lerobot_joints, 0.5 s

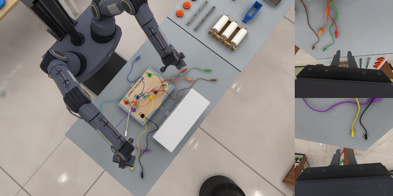R joints -2 59 -24 49 -27 57 69, 683 -397 989, 19 -43 -88, 92 40 0, 22. L joints -17 44 -19 87 -45 52 103, 565 283 992, 16 45 -88, -95 32 -1, 22. Torso joints 576. Base. Camera 665 -154 2131, -10 11 -99, 78 63 -1
{"right_j1.pos": -2.1, "right_j2.pos": 59.4, "right_j3.pos": -23.6, "right_j4.pos": 49.1, "right_j5.pos": -27.3, "right_j6.pos": 57.0, "right_j7.pos": 69.2, "right_grip.pos": 20, "left_j1.pos": -17.3, "left_j2.pos": 44.0, "left_j3.pos": -19.3, "left_j4.pos": 86.8, "left_j5.pos": -44.7, "left_j6.pos": 52.4, "left_j7.pos": 102.6, "left_grip.pos": 20, "t1.pos": 576.1, "forward.pos": 0.0, "left.pos": 0.0, "turn_left.pos": 0.0}

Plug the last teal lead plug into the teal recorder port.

{"right_j1.pos": -2.6, "right_j2.pos": 58.3, "right_j3.pos": -23.9, "right_j4.pos": 50.9, "right_j5.pos": -27.6, "right_j6.pos": 56.2, "right_j7.pos": 69.6, "right_grip.pos": 20, "left_j1.pos": -17.7, "left_j2.pos": 43.2, "left_j3.pos": -19.5, "left_j4.pos": 87.8, "left_j5.pos": -45.0, "left_j6.pos": 52.1, "left_j7.pos": 103.0, "left_grip.pos": 20, "t1.pos": 576.1, "forward.pos": 49.3, "left.pos": 0.2, "turn_left.pos": -0.4}
